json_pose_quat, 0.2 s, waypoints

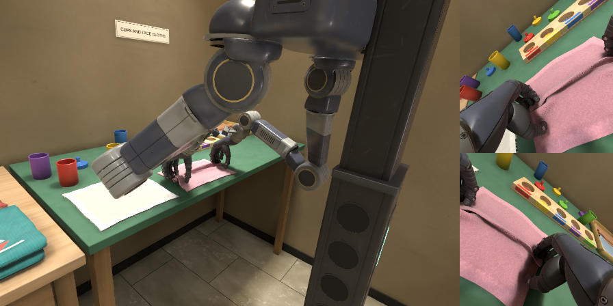R 454 -186 19, -2 5 -100, 100 0 -2, 44, tips 15 17 124, 21 77 125, 4 76 126, -13 75 122, -28 76 109. L 464 15 19, -2 -4 -100, -100 0 2, 43, tips 15 -18 124, 21 -76 125, 4 -76 125, -12 -75 121, -28 -79 110. Base. Camera -192 569 417, 59 -74 -33, -77 -64 7
{"right": {"position": [0.454, -0.186, 0.019], "rotation": [0.023, -0.706, -0.708, -0.010], "gripper": 0.044, "thumb": [0.015, 0.017, 0.124], "index": [0.021, 0.077, 0.125], "middle": [0.004, 0.076, 0.126], "ring": [-0.013, 0.075, 0.122], "little": [-0.028, 0.076, 0.109]}, "left": {"position": [0.464, 0.015, 0.019], "rotation": [0.022, 0.706, -0.708, 0.009], "gripper": 0.043, "thumb": [0.015, -0.018, 0.124], "index": [0.021, -0.076, 0.125], "middle": [0.004, -0.076, 0.125], "ring": [-0.012, -0.075, 0.121], "little": [-0.028, -0.079, 0.110]}, "base": [0.000, 0.000, 0.000]}

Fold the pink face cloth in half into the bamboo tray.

{"right": {"position": [0.455, -0.186, 0.017], "rotation": [0.021, -0.709, -0.705, -0.012], "gripper": 0.036, "thumb": [0.015, 0.021, 0.124], "index": [0.021, 0.072, 0.125], "middle": [0.004, 0.070, 0.125], "ring": [-0.013, 0.070, 0.122], "little": [-0.028, 0.071, 0.109]}, "left": {"position": [0.466, 0.015, 0.018], "rotation": [0.020, 0.706, -0.708, 0.012], "gripper": 0.036, "thumb": [0.015, -0.021, 0.124], "index": [0.021, -0.071, 0.125], "middle": [0.004, -0.071, 0.125], "ring": [-0.012, -0.070, 0.121], "little": [-0.028, -0.075, 0.110]}}
